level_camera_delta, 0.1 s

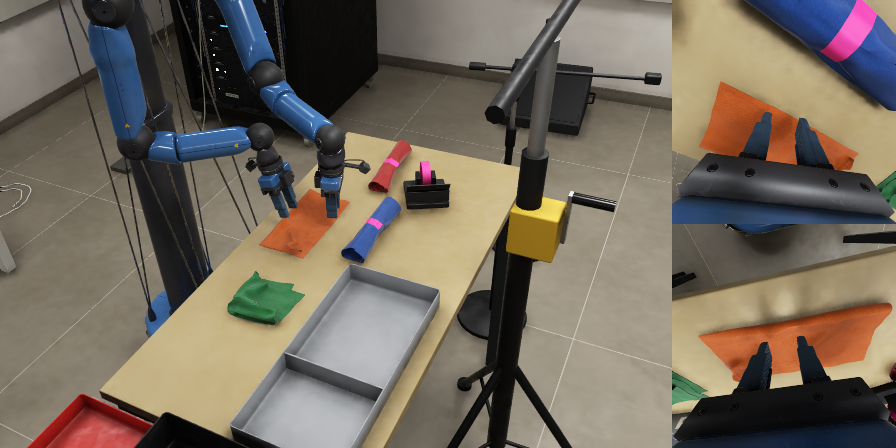R -199 1118 1557, 25 96 -13, 47 0 88, 37. L -73 1116 1542, -3 100 2, -14 2 -99, 35. Base. Camera 1165, -4 60 80, 100 6 0

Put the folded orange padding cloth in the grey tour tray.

R503502505500500500500 L497502493500511500500 B500500500
